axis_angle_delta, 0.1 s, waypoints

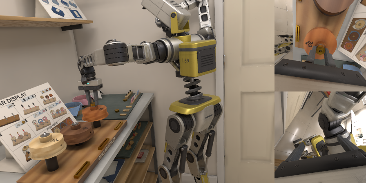R 176 -161 393, -72 -24 -65, -69 19 70, 110. L 193 491 157, 0 0 -100, 77 64 0, 28. Base. Camera -804 872 467, 81 -53 -26, -57 -82 -11

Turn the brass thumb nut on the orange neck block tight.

right position: 0.1 0.0 -0.1; rotation: 0.01 0.05 -1.00 0.5
left position: 0.0 0.1 0.0; rotation: 0.03 0.00 -1.00 27.5; gripper: 0.0
base: 0.0 0.0 0.0
